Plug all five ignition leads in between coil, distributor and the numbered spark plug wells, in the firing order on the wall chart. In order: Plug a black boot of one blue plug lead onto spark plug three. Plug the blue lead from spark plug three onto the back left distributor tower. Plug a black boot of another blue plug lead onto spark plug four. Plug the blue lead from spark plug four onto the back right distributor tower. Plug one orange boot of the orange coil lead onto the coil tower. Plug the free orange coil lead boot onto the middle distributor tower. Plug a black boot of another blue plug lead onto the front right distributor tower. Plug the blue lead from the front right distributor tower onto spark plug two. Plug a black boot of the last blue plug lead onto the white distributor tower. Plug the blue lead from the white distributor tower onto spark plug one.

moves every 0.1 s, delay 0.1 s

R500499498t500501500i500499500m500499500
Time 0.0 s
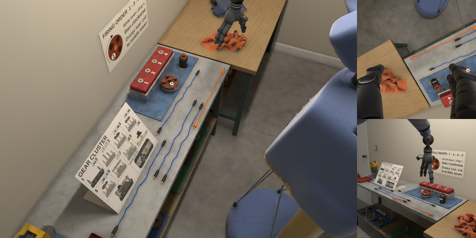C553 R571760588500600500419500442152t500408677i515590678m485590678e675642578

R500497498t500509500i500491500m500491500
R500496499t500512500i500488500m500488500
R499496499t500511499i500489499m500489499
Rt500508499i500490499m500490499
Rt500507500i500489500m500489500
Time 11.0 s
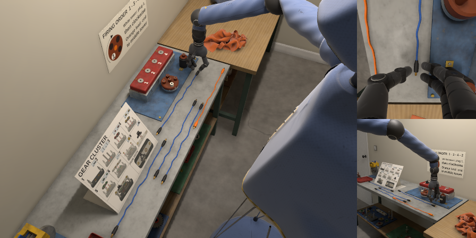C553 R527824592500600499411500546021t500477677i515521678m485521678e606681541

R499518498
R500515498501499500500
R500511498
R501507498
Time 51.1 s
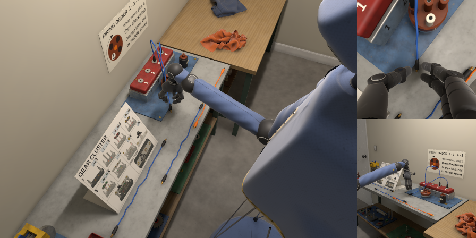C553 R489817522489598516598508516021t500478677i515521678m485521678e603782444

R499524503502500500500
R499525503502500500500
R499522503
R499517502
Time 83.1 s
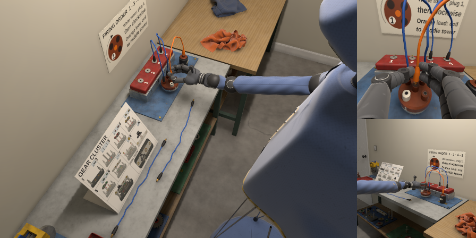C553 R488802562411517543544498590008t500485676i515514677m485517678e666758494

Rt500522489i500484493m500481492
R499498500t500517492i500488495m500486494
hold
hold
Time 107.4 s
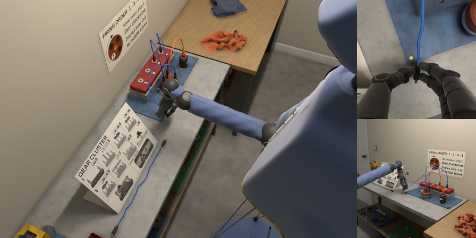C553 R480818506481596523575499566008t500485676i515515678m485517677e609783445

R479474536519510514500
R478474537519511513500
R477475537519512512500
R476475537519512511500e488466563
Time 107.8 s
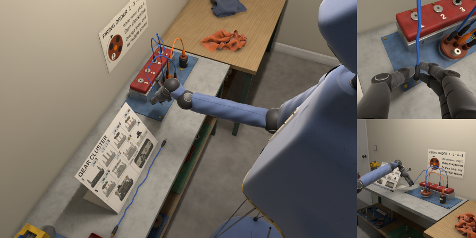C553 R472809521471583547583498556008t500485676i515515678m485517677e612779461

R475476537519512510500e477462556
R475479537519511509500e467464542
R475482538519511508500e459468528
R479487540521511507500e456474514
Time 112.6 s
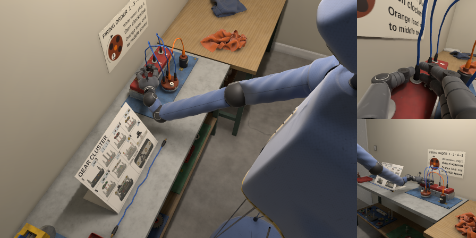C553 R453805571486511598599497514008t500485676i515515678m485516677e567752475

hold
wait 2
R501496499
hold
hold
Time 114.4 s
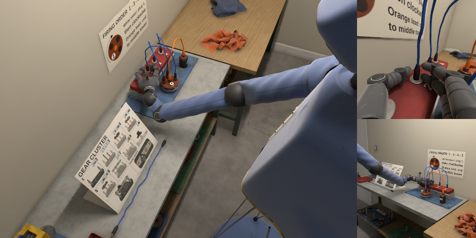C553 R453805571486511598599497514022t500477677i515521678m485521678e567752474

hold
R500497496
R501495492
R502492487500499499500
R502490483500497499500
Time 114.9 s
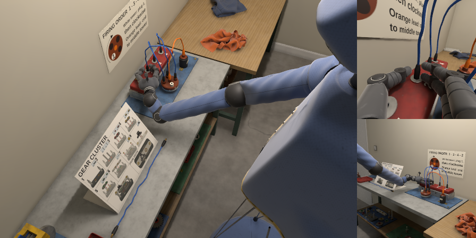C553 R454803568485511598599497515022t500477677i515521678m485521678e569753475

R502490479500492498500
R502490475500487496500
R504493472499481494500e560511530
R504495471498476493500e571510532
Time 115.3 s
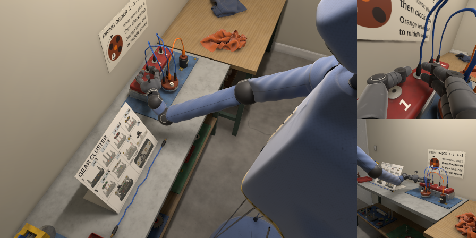C553 R454800558469514594594492532022t500477677i515521678m485521678e586756485

R506497470498474492500e577509529
R507497468497472492500e577502529
R508500466497472491500e574493532
R510500467497472490500e566482535
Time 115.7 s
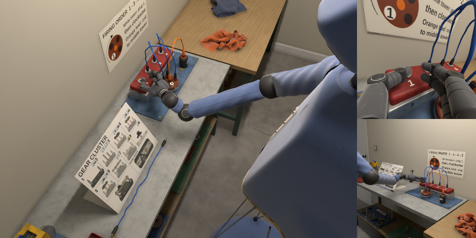C553 R456800545440523577575484564022t500477677i515521678m485521678e616757497

R511504466496473489500e559477535
R512504467495474489500e551473533
R513506467496474488500e543472531
R514506467496475486500e534470529
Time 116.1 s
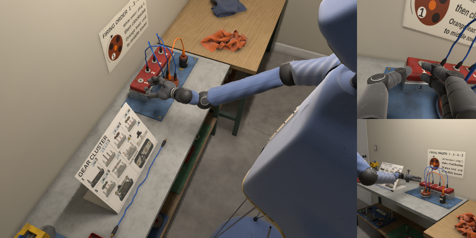C553 R460802533424535554549478584022t500477677i515521678m485521678e632751506

R514507467496475485500e525469527
R513506467497475484500e515468526
R513507467498476484500e505469524
R513507466498476483500e496470523
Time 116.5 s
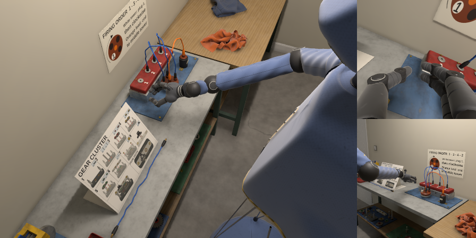C553 R466806517419555523509474596022t500477677i515521678m485521678e643737519

R513507467499476482500e487472521
R512507467500476481500e478473519
R511507466502476480500e468474517
R510507466503477480500e460475514
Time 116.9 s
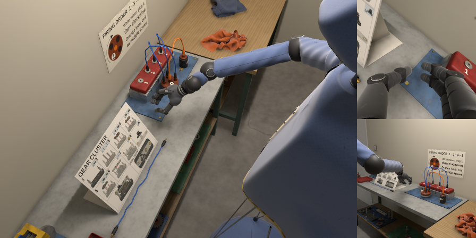C553 R471810502432573499472475592022t500477677i515521678m485521678e636726526

R510507465504477479500
R509506466505477478500
R508506465507477478500
R508507466508478478500
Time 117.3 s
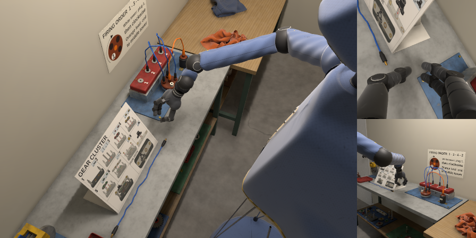C553 R476814488457589488438480576022t500477677i515521678m485521678e616718529

R508507466510478478500e425478493
R507506467511479478500e421477487
R505505470511482480500e421470485
R505504475510485482500e427464485
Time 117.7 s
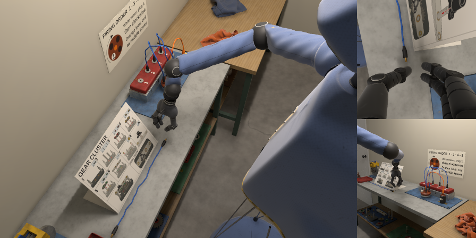C553 R479817476483598491417490555022t500477677i515521678m485521678e595712526

R504503483508489487500e443468487
R503501490505493491500e461478489
R502500496503497495500e479489493
hold
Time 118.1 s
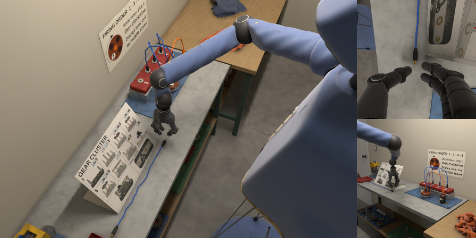C553 R481819470499600499409499542022t500477677i515521678m485521678e573700522

hold
hold
hold
R500505498e495495499
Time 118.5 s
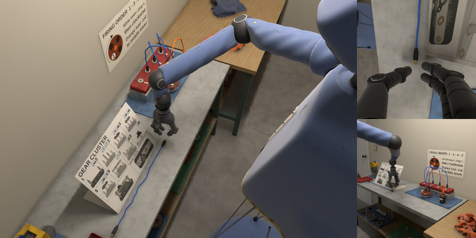C553 R481819470500600500409500542022t500477677i515521678m485521678e570699521

R501511499e492491499
R502518499500499500500e494498497
R502522499e499508496
R502521500
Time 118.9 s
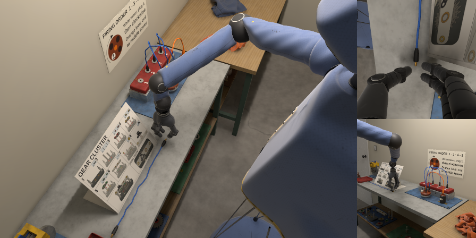C553 R482826470500600500409500541022t500477677i515521678m485521678e568698520

R501516500
R502512498
R502508496
R503503494
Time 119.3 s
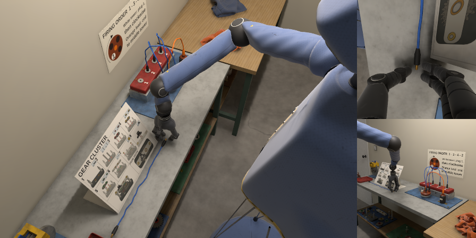C553 R483832470500600500409500541022t500477677i515521678m485521678e568702519

R504500492
R505500490500502500500
R505500489500503500500
R503500487500503500500
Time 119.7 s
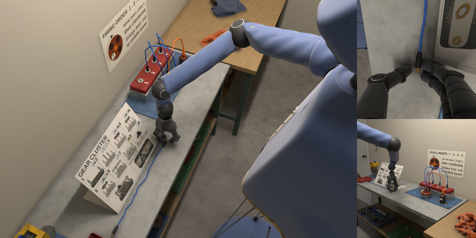C553 R484832467500600500409500542021t500478676i515521678m485521678e569703518

R501500486500503500500
R498501485
R495501486
R494501488
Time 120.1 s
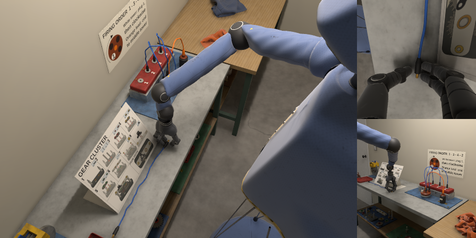C553 R484832462500600500411500545021t500478676i515521678m485521678e567705516

R496501491
R498501494
Rt500499501
R500501498
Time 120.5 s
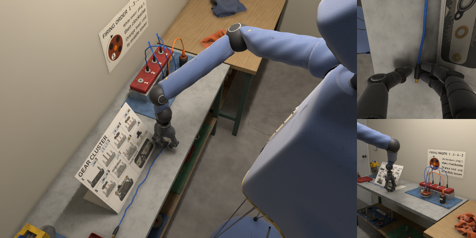C553 R482832459500600500411500545020t500478676i515521678m485520678e566705515

hold
Rm500501500
hold
Rt500498501
R499502497e497500498
R498503495t500503500i500497500m500497500
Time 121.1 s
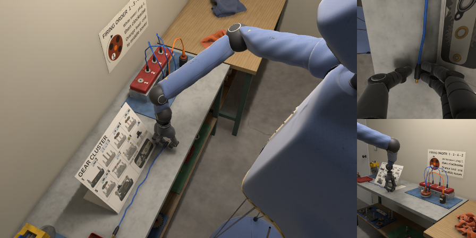C553 R482832459500600500411500545020t500478676i515521678m485521678e565705515

Rt500504500i500496500m500496500
Rm500496500
Rt500504500i500496500m500501500
Rt500504500i500496500
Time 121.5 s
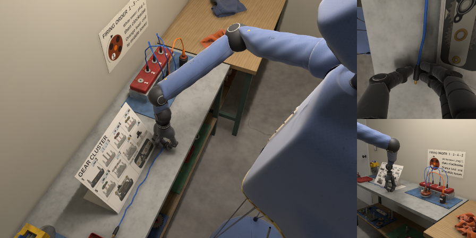C553 R482832459500600500411500545014t500481676i515517678m485518678e564705514

Rt500504500i500496500
Rt500504500i500496500
Rt500504500i500496500
Rt500503498i500498499m500497499
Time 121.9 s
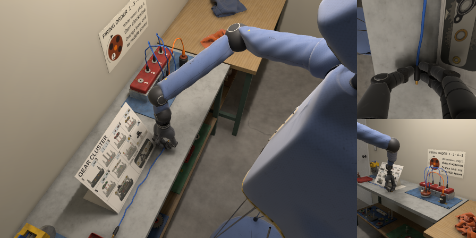C553 R482832458500600500411500545011t500483677i515514678m485520678e564705514

Rt500513494i500491496m500490497
Rt500521490i500484493m500483494
Rt500523489i500482492m500482493
hold
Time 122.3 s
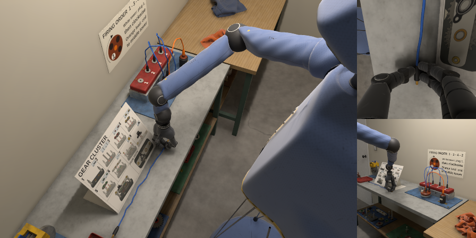C553 R482833459500600500411500545007t500486675i515513677m485518677e565705514

Rm500482493
hold
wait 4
R502499498
R503495498
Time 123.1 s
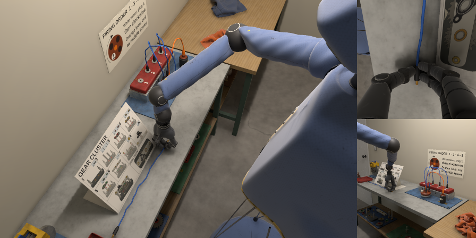C553 R482833459499600500411500545006t500486675i515513677m485518677e565705514

R505487501499501500500
R507479506497502502500
R511475515494505504500
R514473524491507507500e549487533
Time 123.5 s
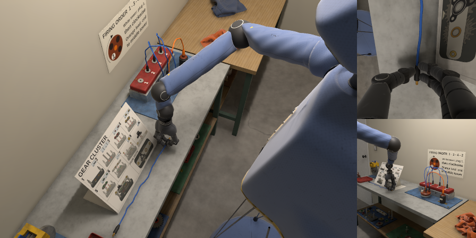C553 R484827460498600497412499547006t500486675i515513677m485518677e569703518

R516473533489508509500e561483537
R516474538487509510500e571486535
R516476540486511511500e578492530
R517476541486511512500
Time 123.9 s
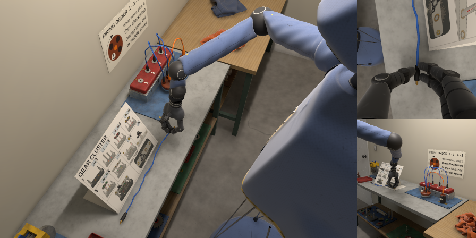C553 R491815476482596481420497560006t500486675i515513677m485518677e600697535

R518475543487512514500
R519474545487513515500
R520474546487514515500e585499507
R520473547487514516500e580497502
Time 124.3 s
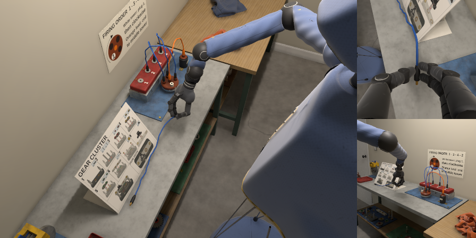C553 R498805495460586469433495574006t500486675i515513677m485518677e634696541

R520473546488514516500
R521474546490515516500
R520473545491516516500
R520473544492516516500e561496489
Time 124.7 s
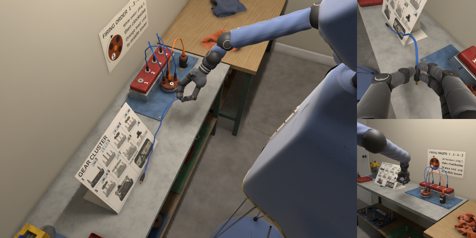C553 R505795512439573468448494585006t500486675i515513677m485518677e657695540

R520473544493517516500
R520472545494517515500
R520474543495517515500
R519473544496518515500
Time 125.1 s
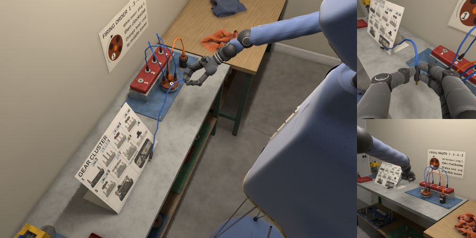C553 R513783531420555478471495595006t500486675i515513677m485518677e680693535

R519474543497519514500
R518474544498519513500e530496488
R518474544499519513500e526496489
R516474544499519512500e520500490
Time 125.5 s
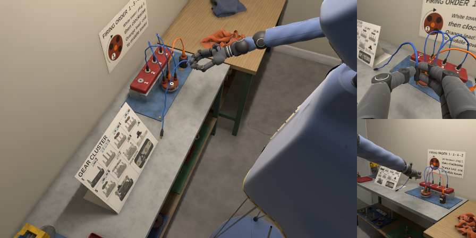C553 R520772550408539499497496600006t500486675i515513677m485518677e696691530

R512480542500520512500e511507492
R504488538501521512500
R494501527501521511500
R484515514501521510500
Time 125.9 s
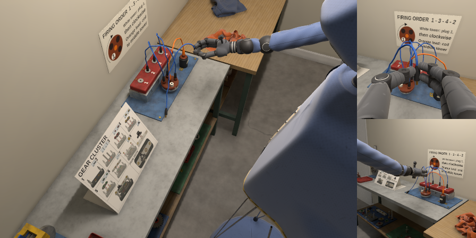C553 R523765569407523528528498596006t500486675i515513677m485518677e700696526

R475528499502521509500
R469535487503521508500
R468538478503520507500e450570482
R468538474502518507500
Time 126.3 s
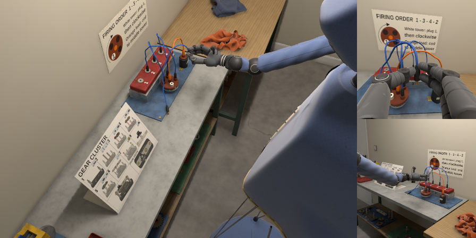C553 R513778567416512553553500585006t500486675i515513677m485518677e684720521

R469536474502517506500
R469536475503516505500
R470535476503515505500e439558467
R470534476503514505500e439553463
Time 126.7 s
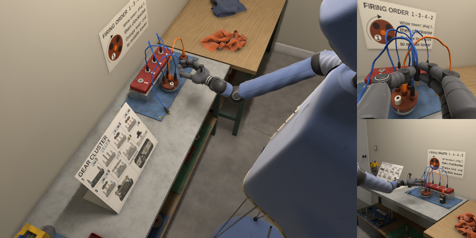C553 R501793559428504569569503572006t500486675i515513677m485518677e662745509

R470532478503513504500e440550459
R477526481502511503500e452539463
R484517486501508502500e465525474
R491509491
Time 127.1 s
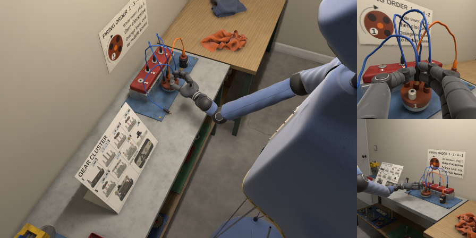C553 R492803553439499579579504561006t500486675i515513677m485518677e643760496

hold
R499500498500501500500
hold
hold
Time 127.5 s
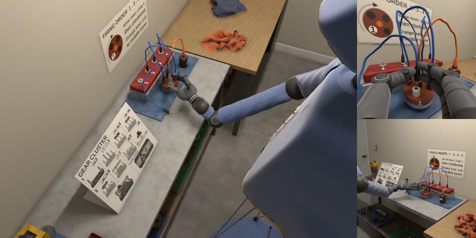C553 R491805552440499580580504560006t500486675i515513677m485518677e641762494

R500498498
hold
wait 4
R500498500
hold
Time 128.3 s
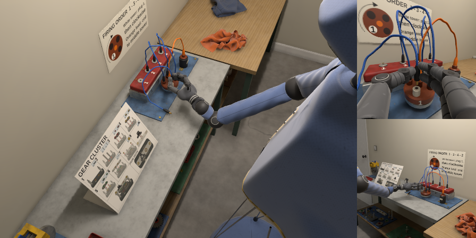C553 R491805552440499580580504560006t500486675i515513677m485518677e641762494

hold
hold
R499502499
R499506499501500501500
R499508499
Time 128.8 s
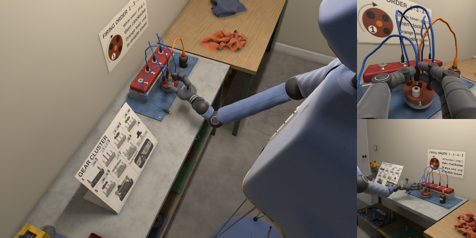C553 R491805552440499580580504560006t500486675i515513677m485518677e640763493

R500508499
R499505499
R500503499
hold
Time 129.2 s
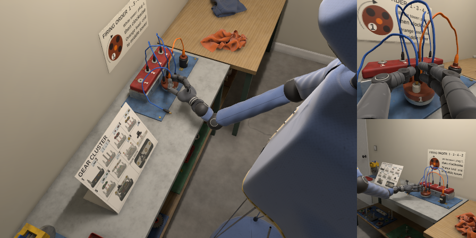C553 R490809552440497580580505560006t500486675i515513677m485518677e639764492

hold
hold
R499503499
R499506499
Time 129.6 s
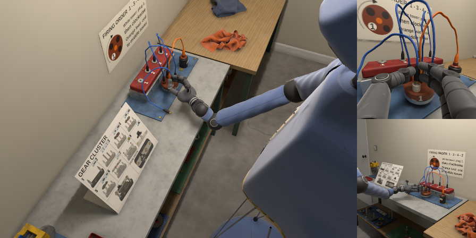C553 R491809552440498580580505560006t500486675i515513677m485517677e639764492

R500508499e496500499
R500508499
R500510499
R500512499
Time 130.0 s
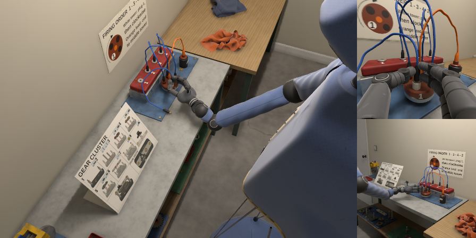C553 R491811552440497580580505560006t500486675i515513677m485517677e638764491

R500509499
R500507499
R500502500
R500497500
